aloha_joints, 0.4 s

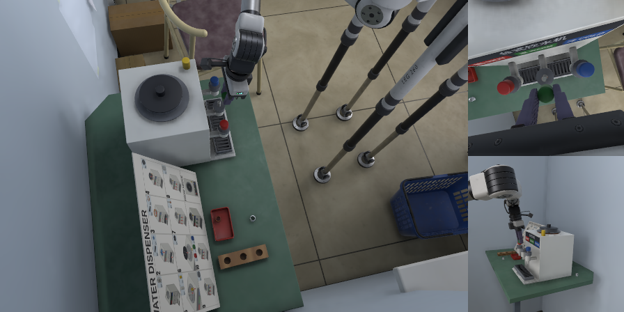R joints 52 105 -92 122 -90 77 -103, 690 63 219, 20 -3 -98, -10 -99 1, 25. Torso joints 679. Base. Camera 868 558 1121, -15 -32 -94, -95 30 5
[0.900, 1.836, -1.612, 2.126, -1.570, 1.352, -1.798, 0.23, 0.679, 0.000, 0.000, 0.000]

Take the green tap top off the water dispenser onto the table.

[0.911, 1.793, -1.720, 2.268, -1.703, 1.298, -1.655, 0.13, 0.679, 0.000, 0.000, 0.000]
